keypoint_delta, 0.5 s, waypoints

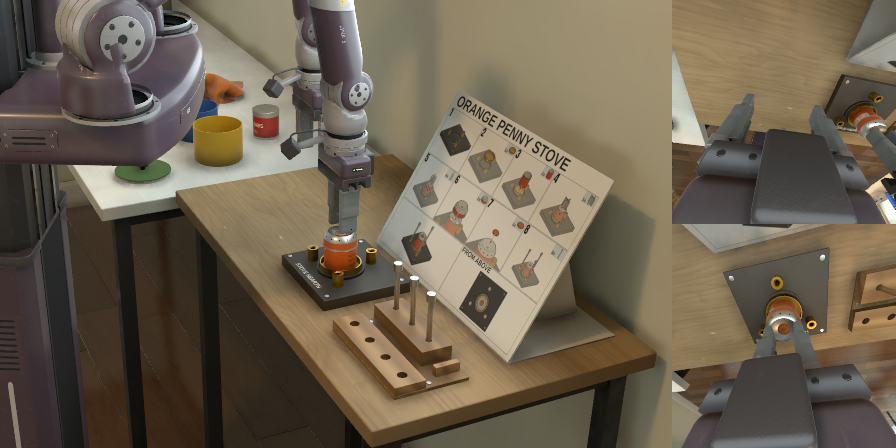R 22 769 1592, -1 100 0, 42 0 -91, 28. L -25 735 1805, 1 100 0, 43 0 -90, 80. Base. Camera 877, 1 44 90, 100 -1 0

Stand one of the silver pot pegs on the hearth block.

R542471427501499500501499500 L500500500500500500500500500 B500500500
